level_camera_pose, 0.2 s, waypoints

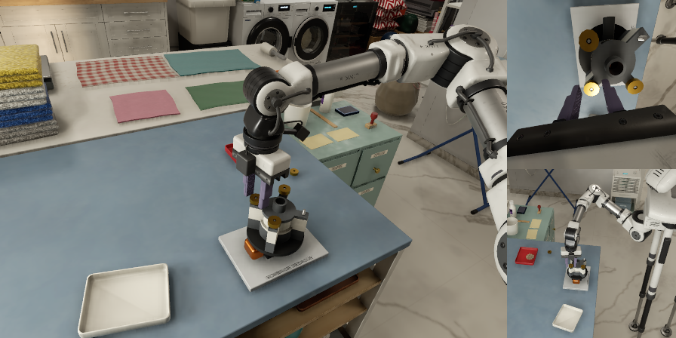R 37 439 500, 0 100 -1, 64 -1 -77, 36. Base. Camera 582, 4 60 80, 100 -7 0
R509610375500600499564499423036 B500500500

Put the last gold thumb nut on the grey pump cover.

R511605379500600499576499435040
